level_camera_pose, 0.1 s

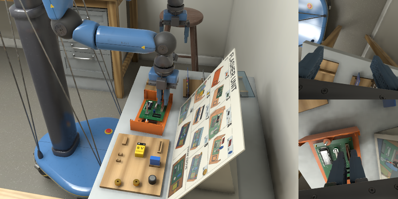R 49 647 817, 1 100 0, 97 -1 -26, 12. L 106 576 1154, 0 100 0, 100 0 -5, 94. Base. Camera 695, 0 62 79, 100 0 0
R512662454501600500597499474012 L526644539500600500600500495094 B500500500

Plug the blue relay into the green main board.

hold
